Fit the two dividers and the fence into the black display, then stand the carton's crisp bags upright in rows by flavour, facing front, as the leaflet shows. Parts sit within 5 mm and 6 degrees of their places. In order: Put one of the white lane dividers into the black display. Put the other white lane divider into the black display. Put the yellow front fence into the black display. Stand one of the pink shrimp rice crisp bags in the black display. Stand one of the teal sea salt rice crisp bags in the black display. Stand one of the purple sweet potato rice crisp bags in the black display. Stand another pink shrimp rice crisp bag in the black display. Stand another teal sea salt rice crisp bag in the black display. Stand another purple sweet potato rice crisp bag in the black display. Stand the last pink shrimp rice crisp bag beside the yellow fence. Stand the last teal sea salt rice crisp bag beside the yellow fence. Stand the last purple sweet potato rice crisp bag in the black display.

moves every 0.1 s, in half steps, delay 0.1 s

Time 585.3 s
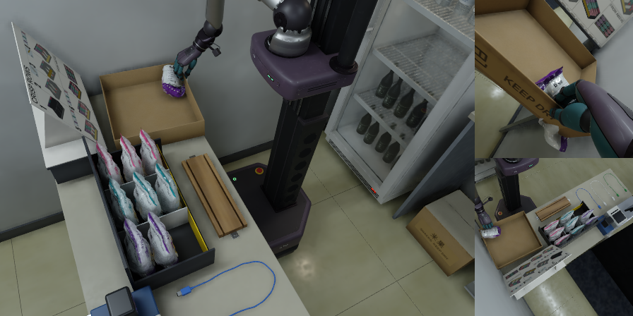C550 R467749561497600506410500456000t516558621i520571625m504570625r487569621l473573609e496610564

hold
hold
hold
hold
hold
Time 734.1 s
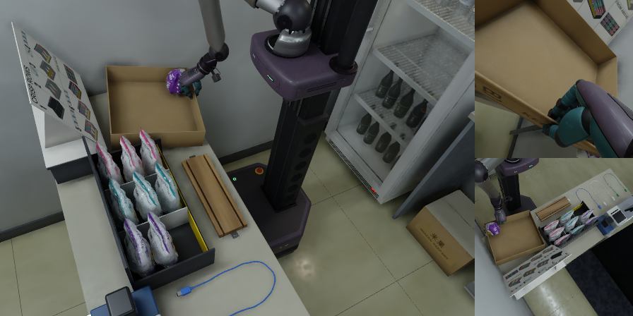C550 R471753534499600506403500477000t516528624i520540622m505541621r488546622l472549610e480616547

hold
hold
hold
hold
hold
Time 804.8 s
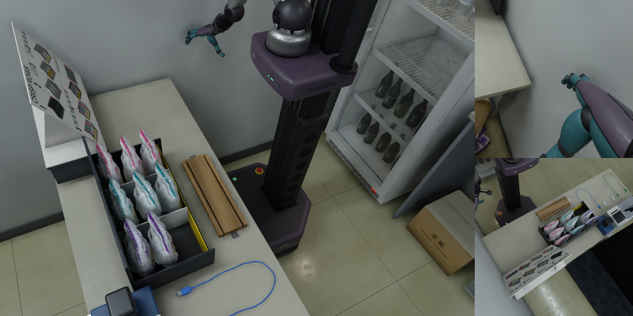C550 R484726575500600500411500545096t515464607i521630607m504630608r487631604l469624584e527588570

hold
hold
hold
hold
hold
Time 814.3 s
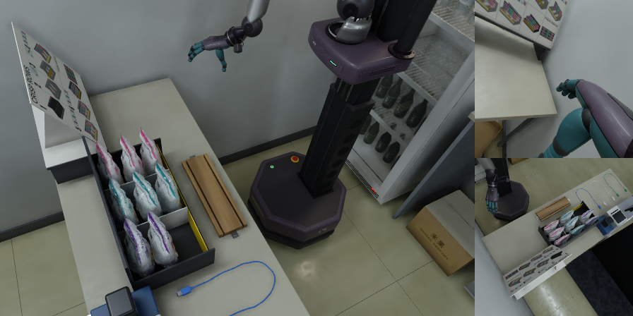C550 R491717542480598502403479512096t515480618i521614619m504614621r488615617l472612597e544589562

B447500499
B454500500
B463500500
B472500500
B482500500
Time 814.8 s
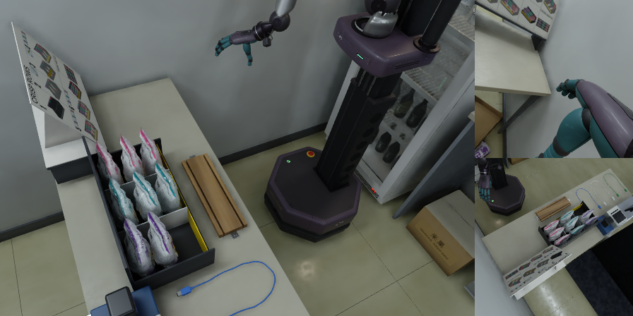C550 R515717553479598502403479512096t515480618i521614619m504614621r488615617l472612597e569590574

hold
hold
hold
hold
hold
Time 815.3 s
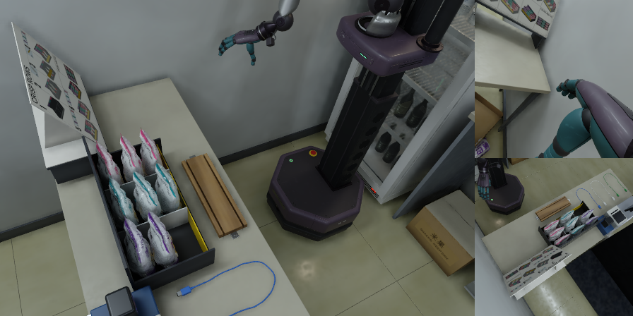C550 R517717554480598502403480512096t515480618i521614619m504614621r488615617l472612597e573590576

hold
hold
hold
hold
hold
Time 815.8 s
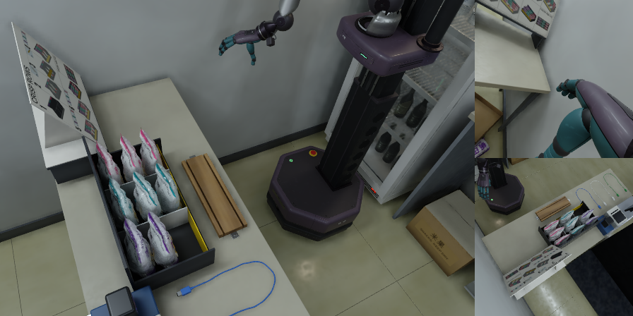C550 R517717554480598502403479512096t515480618i521614619m504614621r488615617l472612597e573590576

E499500
E488500
E468501
E441502
E413502
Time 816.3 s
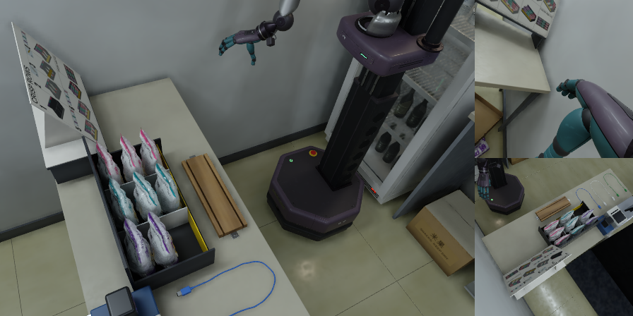C550 R517717554480598502403479512096t515480618i521614619m504614621r488615617l472612597e573590576

E386503
E364503
E347504
E336504
E330504
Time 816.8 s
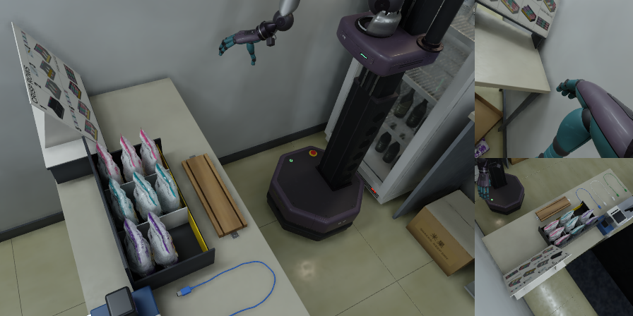C550 R517717554480598502403479512096t515480618i521614619m504614621r488615617l472612597e573590576

E331504
E338504
E351504
E370504
E393503
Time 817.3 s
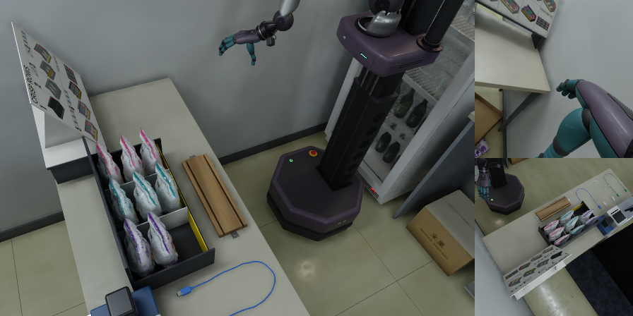C550 R517717554480598502403479512096t515480618i521614619m504614621r488615617l472612597e573590576

E421502
E450501
hold
hold
hold
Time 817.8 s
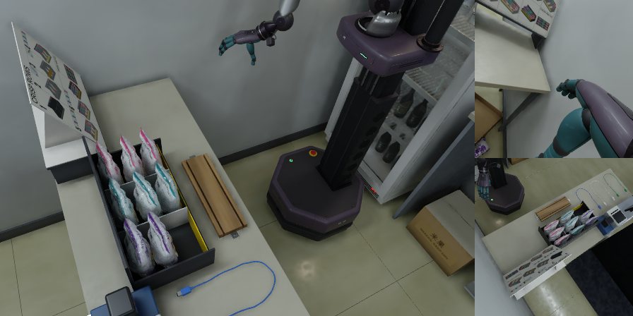C550 R517717554480598502403479512096t515480618i521614619m504614621r488615617l472612597e573590576

hold
hold
hold
hold
hold
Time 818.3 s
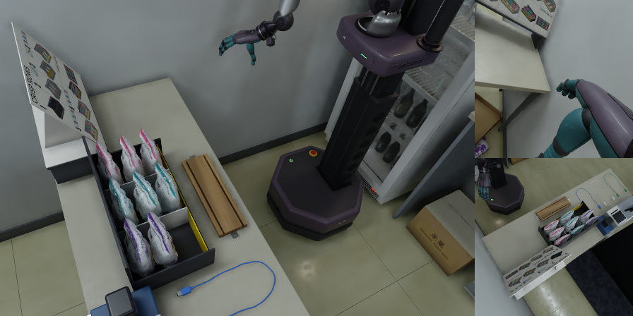C550 R517717554480598502403479512096t515480618i521614619m504614621r488615617l472612597e573590576

hold
R502500500
R502506500e500508500
R502514500e500516500
R504522500e502524500
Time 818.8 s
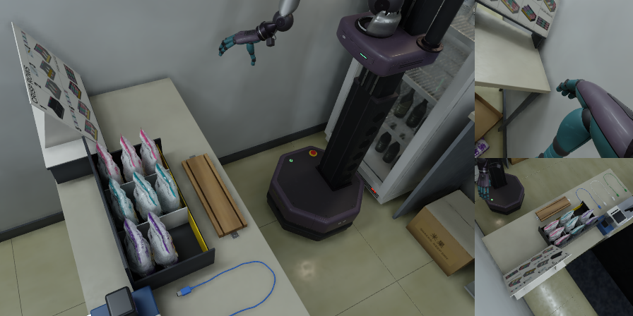C550 R517717554480598502403479512096t515480618i521614619m504614621r488615617l472612597e573590576

R504530500e502532500
R502538500e500540500
R502546502e500546500
R502552502e498554500
R502560500e494560502
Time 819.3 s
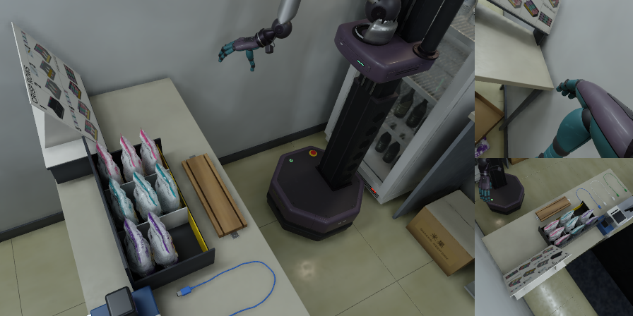C550 R517726554480598502403480512096t515480618i521614619m504614621r488615617l472612597e573597576

R502560500e494562502
R502558500e496560502
R502552500e500554500
R502552500e500554500
R502552500e500554500
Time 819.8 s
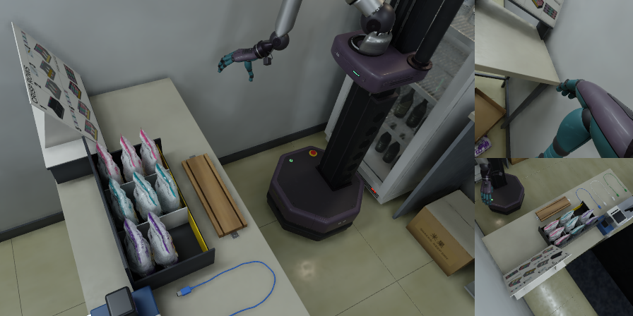C550 R517739554480598502403480512096t515480618i521614619m504614621r488615617l472612597e572610576

R502552500e500554500
R502552500e500554500
R502550500e500552498
R504552500e500552500
R502550502e500550500
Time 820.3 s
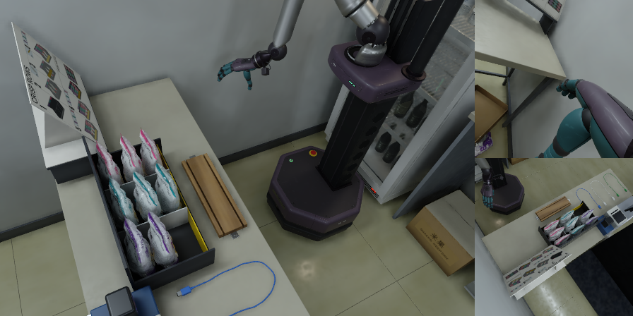C550 R517750554480598502403480512096t515480618i521614619m504614621r488615617l472612597e572622576

R502548502e500550500
R502548502e500548500
R502548500e500550500
R502548500e500550500
R502548500e500550500
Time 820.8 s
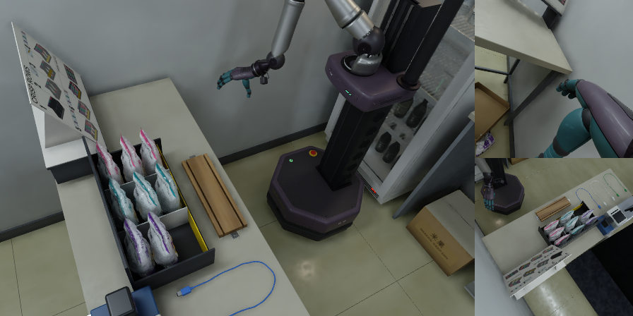C550 R517761554480598502403480512096t515480618i521614619m504614621r488615617l472612597e572633576

R502548500e500550500
R504548500e500550500
R502548500e500550500
R502548500e500550500
R502548500e500550500
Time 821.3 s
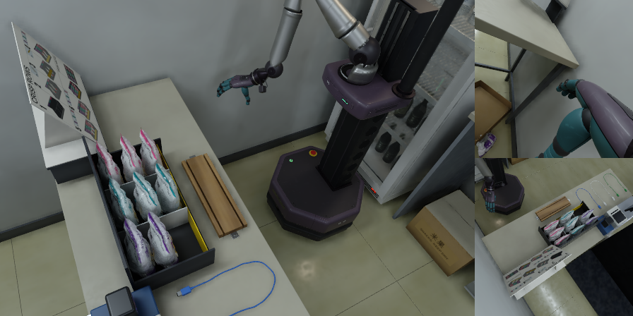C550 R517772554480598502403479512096t515480618i521614619m504614621r488615617l472612597e572643576

R502548500e500548500
R502546500e500548500
R502546500e500548500
R502546500e502548500
R502548500e502550500
